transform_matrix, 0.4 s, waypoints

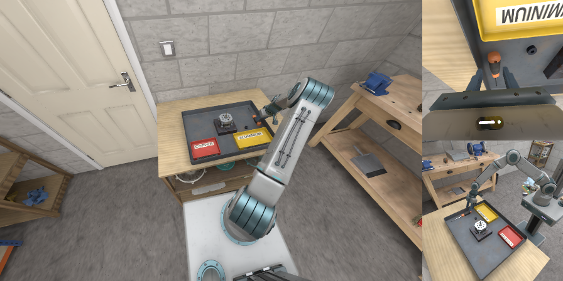R 630 -359 69, 42 2 -91, -3 100 0, 46. Base. Camera -3 134 755, 60 -13 -79, -21 -98 0
matrix: -0.908 -0.033 0.417 0.630 -0.029 0.999 0.016 -0.359 -0.418 0.002 -0.909 0.069; gripper: 0.046
base: 0.000 0.000 0.000

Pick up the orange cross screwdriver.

matrix: -0.909 -0.037 0.415 0.631 -0.029 0.999 0.025 -0.350 -0.415 0.010 -0.910 0.056
